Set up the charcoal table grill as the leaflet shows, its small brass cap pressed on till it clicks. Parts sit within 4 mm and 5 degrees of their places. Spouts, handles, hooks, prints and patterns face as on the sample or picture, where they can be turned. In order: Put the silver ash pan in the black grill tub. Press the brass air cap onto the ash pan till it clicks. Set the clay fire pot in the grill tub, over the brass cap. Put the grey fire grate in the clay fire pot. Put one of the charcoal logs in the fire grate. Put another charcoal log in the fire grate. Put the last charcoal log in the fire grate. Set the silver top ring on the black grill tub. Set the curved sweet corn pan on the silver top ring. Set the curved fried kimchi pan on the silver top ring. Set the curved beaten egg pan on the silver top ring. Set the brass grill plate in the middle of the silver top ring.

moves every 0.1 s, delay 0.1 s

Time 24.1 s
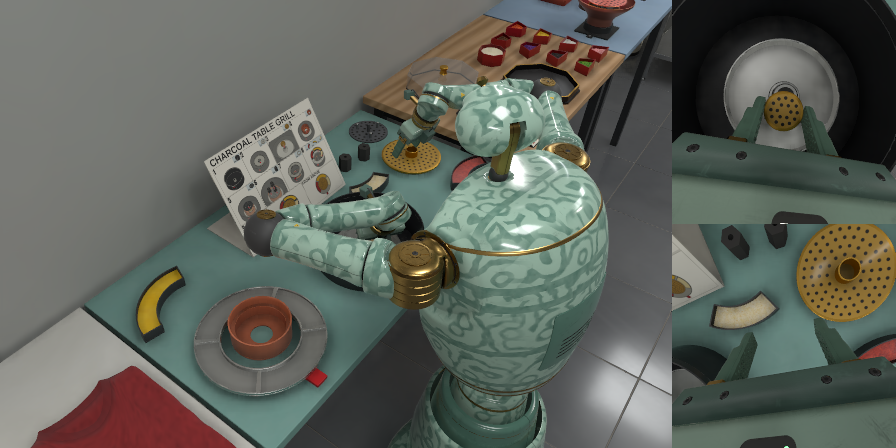C542 R553746612473592529574500567072e639700605 L526763536485586549596500529046e469706479

L500500502
L499502505
L498504508
L498506510500501500500
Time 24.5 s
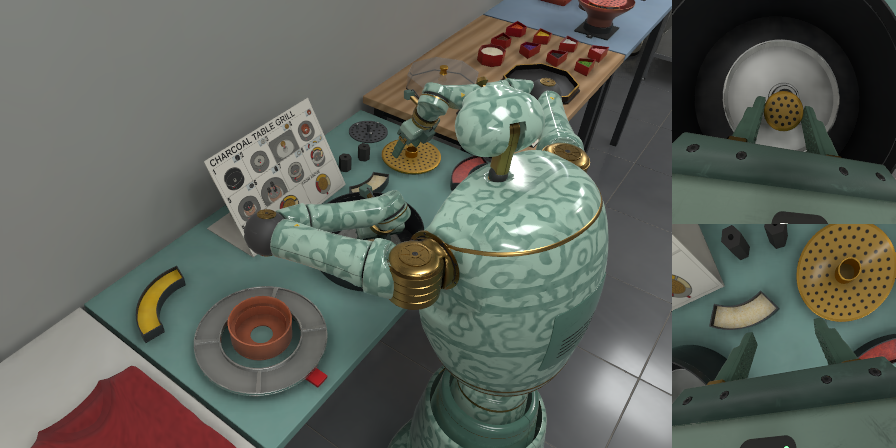C542 R553746612473592529574500567072e639700605 L526763537485586549596500529046e469706480

L499508509
L499508507
L499507504e501500502
L499507501e501495502
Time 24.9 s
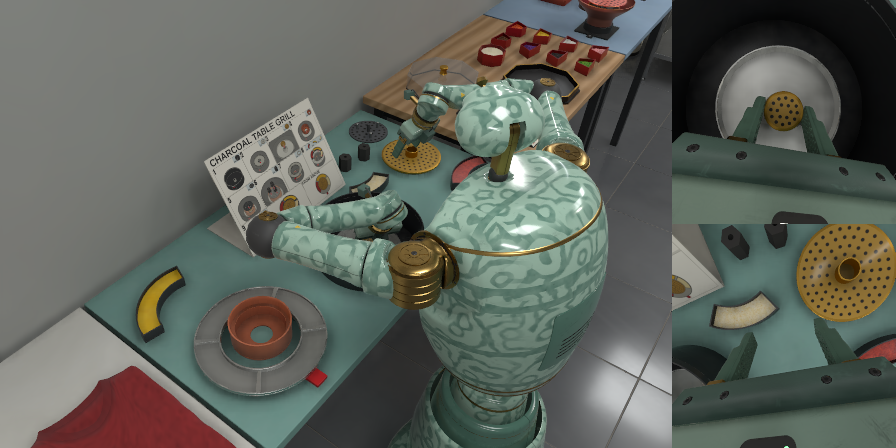C542 R553746613473592529574500567072e639700605 L525767541485586549596501528046e470709480

L500507500e501494503
L501508499e501494504
L500508500e501494504
L500506500e501494504
